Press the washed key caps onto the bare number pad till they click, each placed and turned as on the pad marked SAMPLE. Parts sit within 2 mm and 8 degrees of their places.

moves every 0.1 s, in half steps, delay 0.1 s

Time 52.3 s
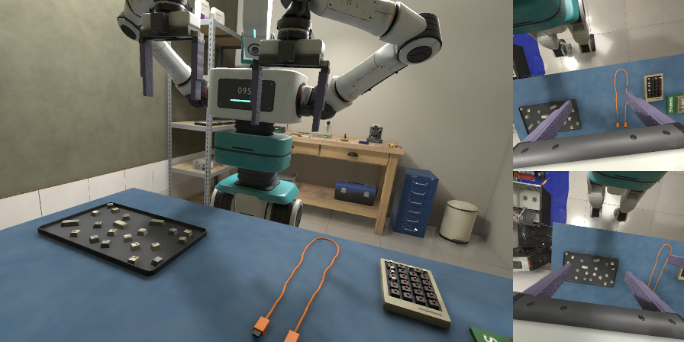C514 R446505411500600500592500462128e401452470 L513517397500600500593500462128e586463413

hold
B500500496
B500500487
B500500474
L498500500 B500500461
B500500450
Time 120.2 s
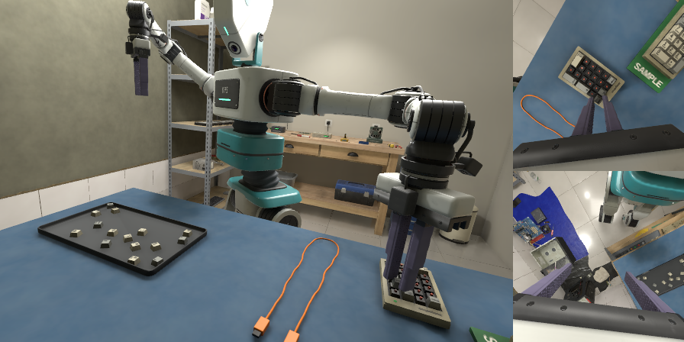C514 R393505495500600500551500414128e396456568 L563574346500600500539500408020e591501416

hold
L498508501
L498516501
L498514501
L499508498500500500510
L500504500500500500505
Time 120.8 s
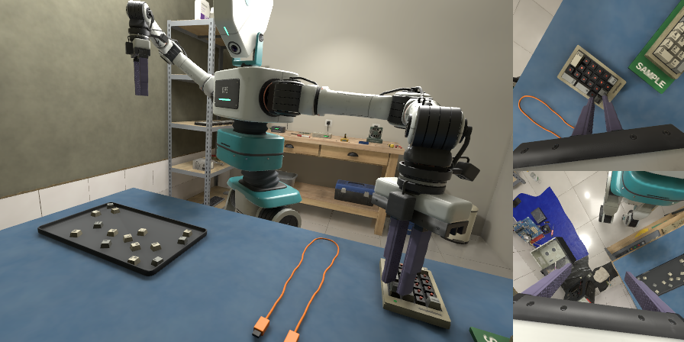C514 R393505495500600500551500414128e396456568 L563576346500600500539500408020e591501415

L500502500
hold
hold
L501496502
L503492501500500500481
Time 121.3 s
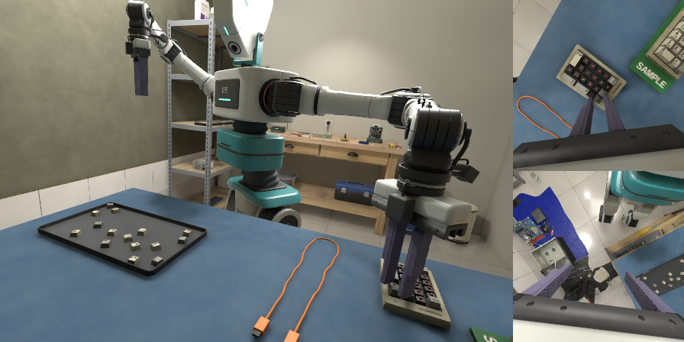C514 R393505495500600500551500414128e396456568 L563577346500600500539500408025e591501415

L503494501
hold
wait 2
L500506500
L500512500
L500514500
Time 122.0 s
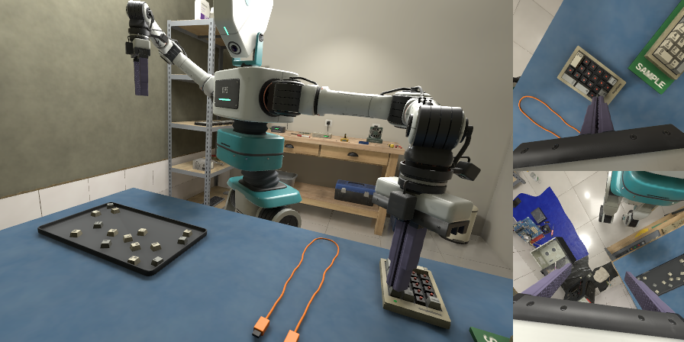C514 R393505495500600500551500414128e396456568 L563576346500600500539500408002e591501416

L500514500
L500516500
hold
hold
L500496500
L497480502500500500526
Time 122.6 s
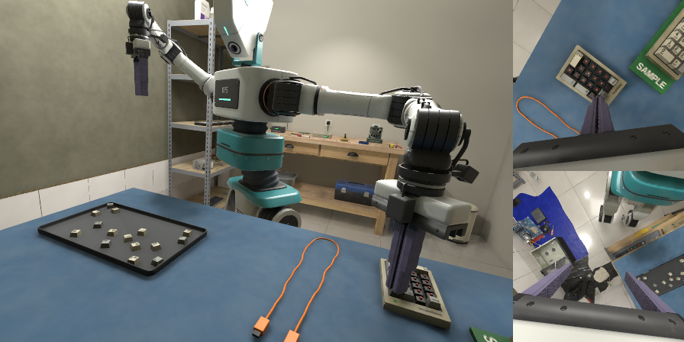C514 R392505495500600500551500414128e396456568 L563577346500600500539500408002e591501415

L480472506500498500500e500498500
L459474514500496500500e499504498
L432480519500492500500
L412482525500488500500
L398484529501486502500
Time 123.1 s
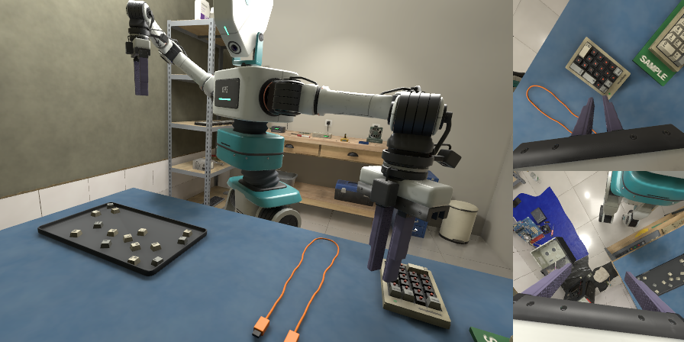C514 R393505495500600500551500414128e396456568 L554571349500600500542499409029e590501415

L391486533501486502500
L388488533501488502500e474500455
L388492533501488502500e463504445
L388494533503486501500e457502440
L387494534500486500500e448500436
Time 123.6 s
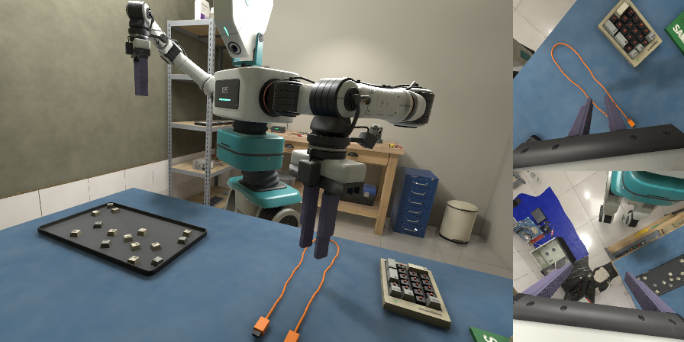C514 R393505495500600500551500414128e396456568 L525568358500600500553500415028e584500404

L387496534500486500500
L388498533501486502500
L389500535501486502500
L388500533501486502500
L388500533501486502500
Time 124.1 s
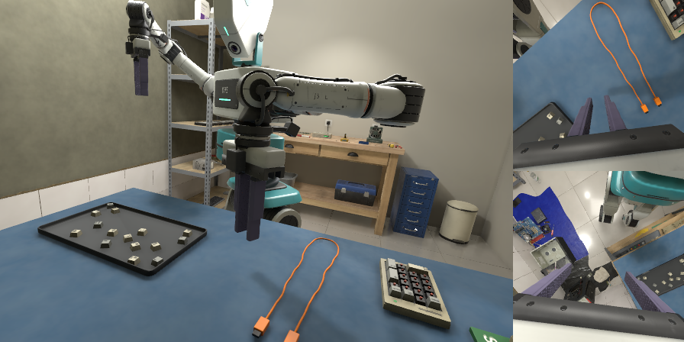C514 R393505495500600500551500414128e396456568 L494567367501600500564499423028e566499386

L388502533501486502500
L388504533501486502500
L388504533499488503500e390498465
L388504533498488501500e389496474
L388506533498486501500e385498483
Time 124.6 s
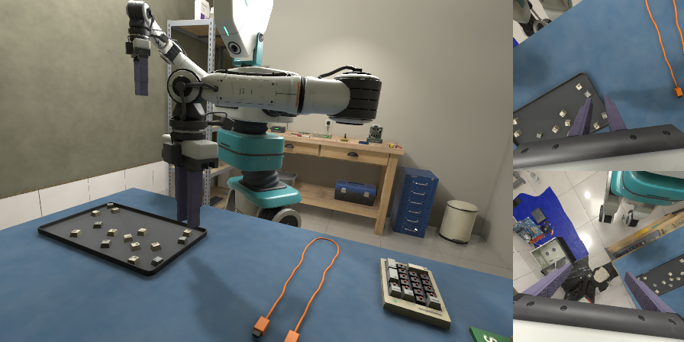C514 R393505495500600500551500414128e396456568 L463568376501600500573500432028e538499373

L388510533499486503500e387500493
L388512533501486502500e388502502
L388512533501486502500e390504513
L390516532499488503500e395508521
L398520529499490503500e406508527
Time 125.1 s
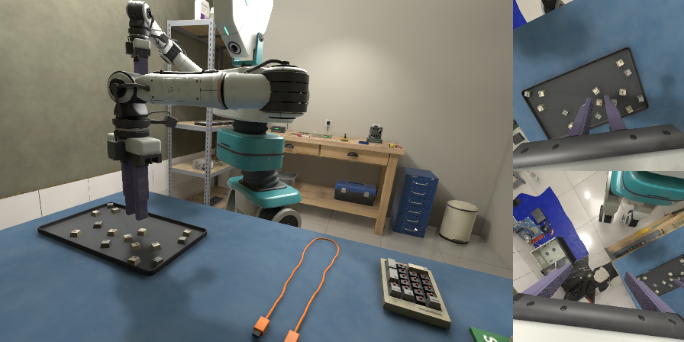C514 R393505495500600500551500414128e396456568 L432570385501600501582499442028e506499372

L410520526499492503500
L429520519498494501500
L449518513498496501500
L471514507499498503500
L485508502
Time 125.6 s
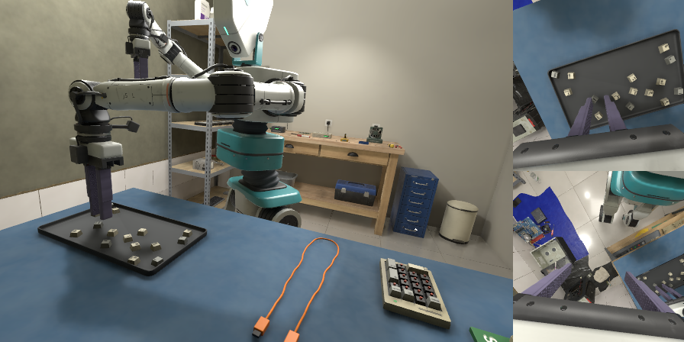C514 R393505495500600500551500414128e396456568 L410575392501600500586499448028e484502380

hold
hold
hold
hold
hold
L500510500
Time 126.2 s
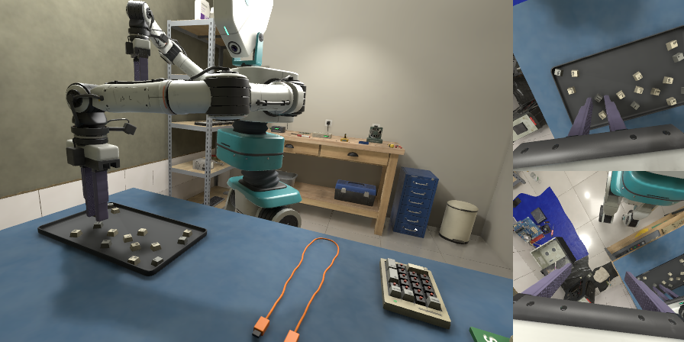C514 R393505495500600500551500414128e396456568 L409576392500600500586500448028e483503381

L500520500
L500520500
L500516500
L500510500
L500506500500500500471
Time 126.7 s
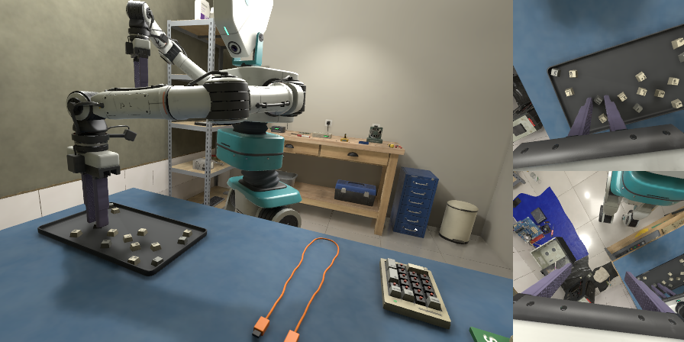C514 R393505495500600500551500414128e396456568 L409581392500600500586500448028e483504381

hold
hold
hold
hold
hold
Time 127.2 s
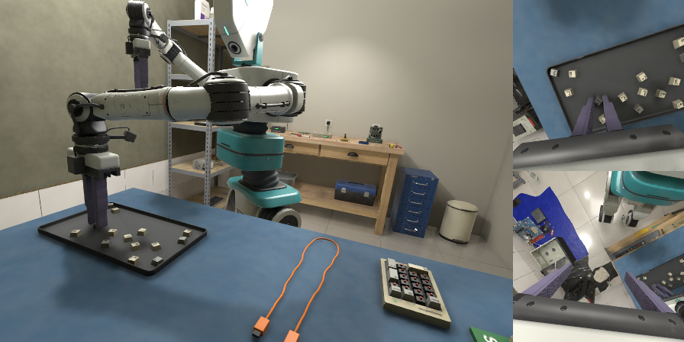C514 R393505495500600500551500414128e396456568 L409581392500600500586500448021e482505381

L500496500
L500482500
L503468498500502500500
L522470493500508500500
L545482488500516500500
L571488481500526500500
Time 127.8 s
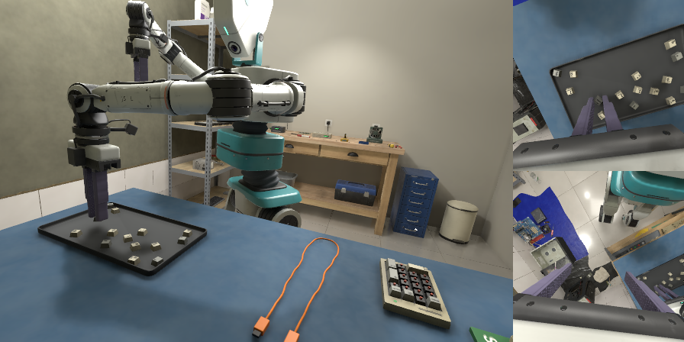C514 R392505495500600500551500414128e396456568 L410576391500600500584500446021e485503380

L590488474502534499500e587484466
L605488471501540497500
L611490470501544497500
L613494469501544497500
L614494471501544497500
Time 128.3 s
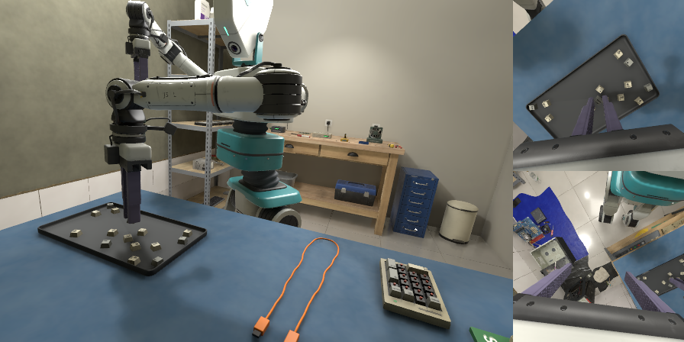C514 R393505495500600500551500414128e396456568 L435573385499600499562500422021e509500372

L614494471501544497500
L615496468502544499500
L615498468502544499500
L613498469501542497500
L613498469499542498500
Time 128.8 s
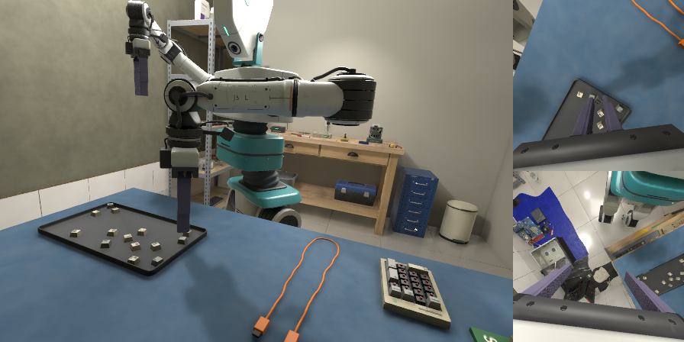C514 R393505495500600500551500414128e396456568 L466571376499600500525500403021e542500374

L614498471499544498500
L614498471499544498500
L613498469501544497500e591500561
L613500469502544499500e581502565
L613500469500544500500e573502567
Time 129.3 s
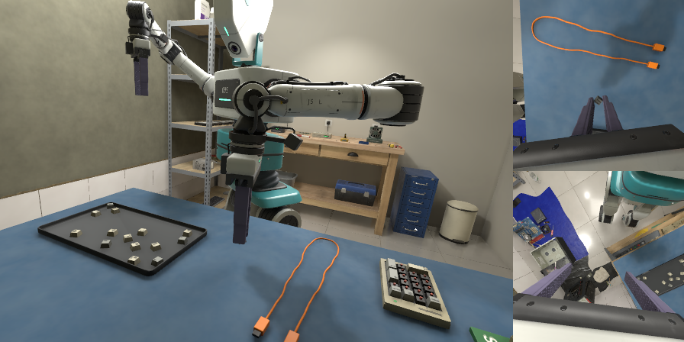C514 R393505495500600500551500414128e396457568 L497571368500600500485500401021e570499388

L613500469499544498500e563498566
L613502469499544498500e551500565
L612502467499544498500e544500562
L612502467499544498500e535498556
L613502469499546498500e531498549
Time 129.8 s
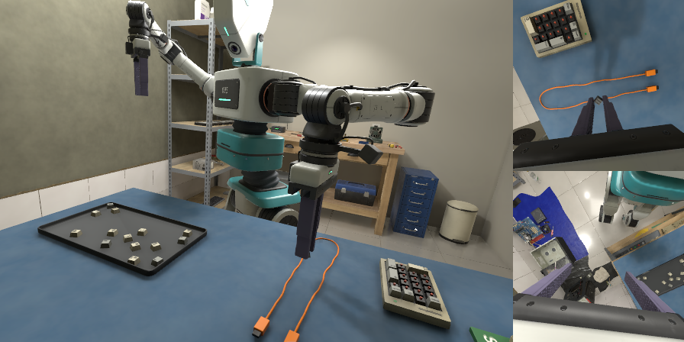C514 R393505495500600500551500414128e396456568 L528571359499600500446500416021e586499407

L613504469499546498500e523500544
L613504469499544498500e518500536
L611506470499542498500e513500527
L605508471499538498500e509500518
L594508473499532498500e503502512
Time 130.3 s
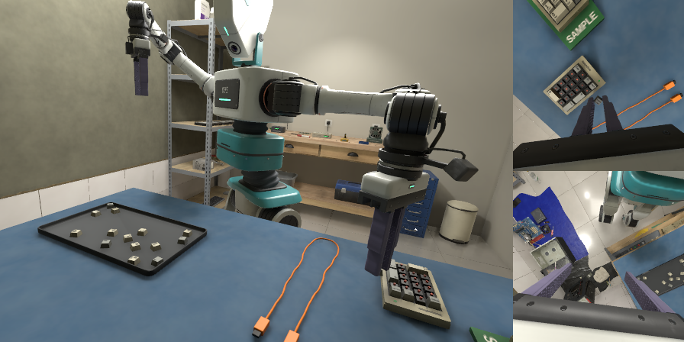C514 R393505495500600500551500414128e396456568 L559572351500600500417500444021e592499418

L574506479499524498500
L552506486499514498500
L532504491499506498500
L516502495
L506502498
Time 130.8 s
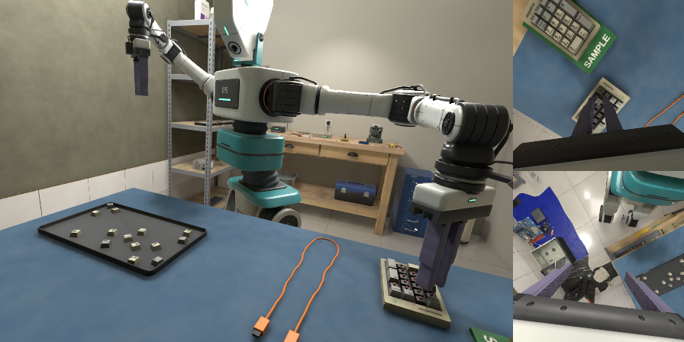C514 R393505495500600500551500414128e396456568 L577574346500600500408500461021e592500419

hold
L500500500
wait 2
L499506498
L500512500501500502500
L500514500
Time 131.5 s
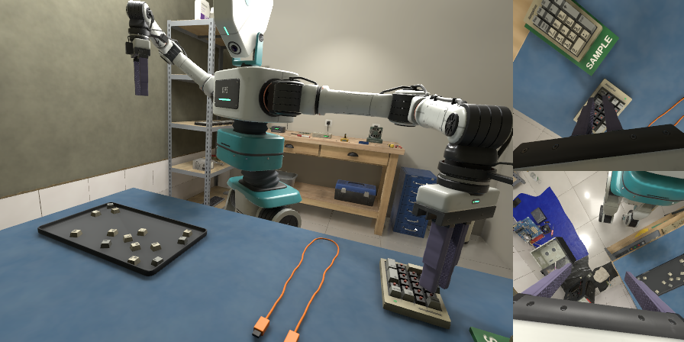C514 R393505495500600500551500414128e396456568 L578575346500600500408500461021e592500419

L500510500500500500510
L500504500500500500504
hold
hold
hold
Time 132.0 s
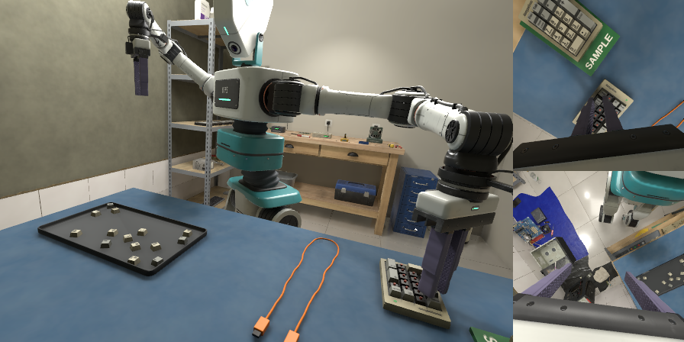C514 R393505495500600500551500414128e396456568 L578577346500600500408500461030e592500419

L500496500
L500492500500500500482
hold
L502498499
hold
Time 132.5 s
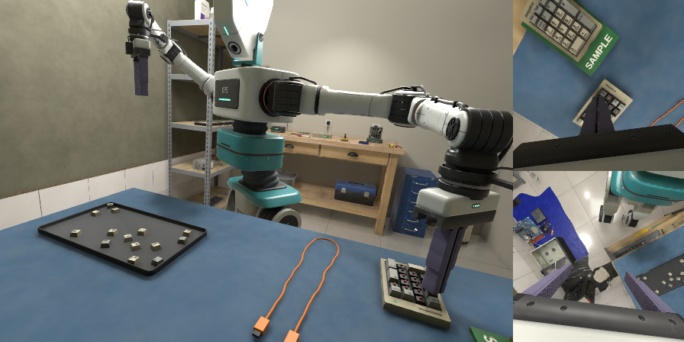C514 R393505495500600500551500414128e396456568 L578576346499600500408500461003e592500419

hold
L498506501
L498512501
L500516500
L500514500
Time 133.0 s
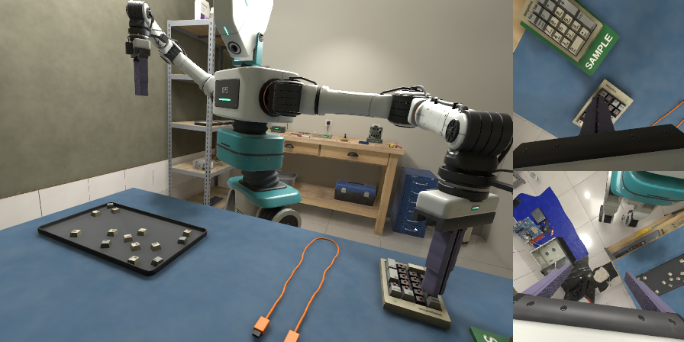C514 R393505495500600500551500414128e396456568 L578577346500600500408500461003e592500419

L502516499
hold
hold
L502496499
L497478499500500500520
L478470502500496500500
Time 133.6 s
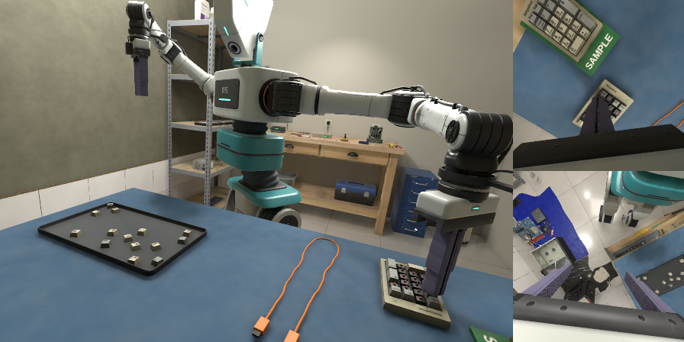C514 R393505495500600500551500414128e396456568 L578576345499600500408500461003e592500419

L457472506500492500500
L429476507500488500500e496498490
L408480511500484500500e492500484
L392482512500480500500e486500471
L385486513502478499500
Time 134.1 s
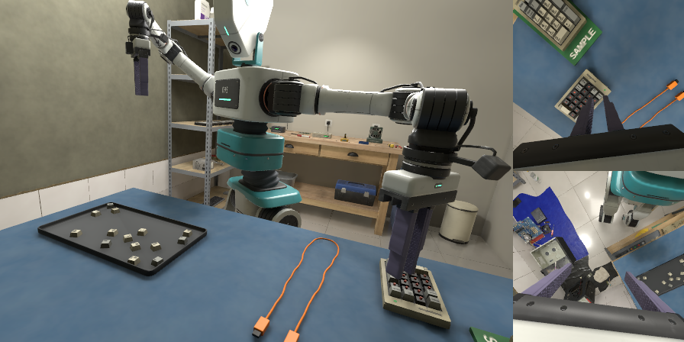C514 R393505495500600500551500414128e396456568 L561569348500600500413500451023e592499417

L383490513501478502500
L382492516501478502500
L382494516501478502500
L381496514501478502500e459508439
L381500514500478500500
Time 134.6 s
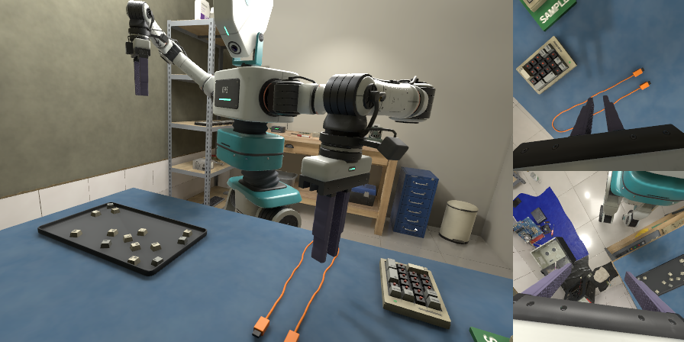C514 R393505495500600500551500414128e396456568 L528567351500600500425500434023e584498404

L384502514500478500500
L384502514501478502500
L381504514501478502500
L381508514500478500500
L384510514498478501500
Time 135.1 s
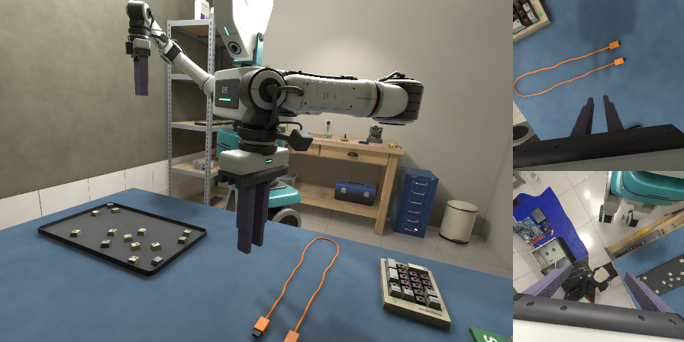C514 R393505495500600500551500414128e396456568 L496567355500600500440501420023e567499386

L384512514499478503500
L385516513499480503500
L392520512500482500500
L405524511500484500500e413504475
L427524508499490503500
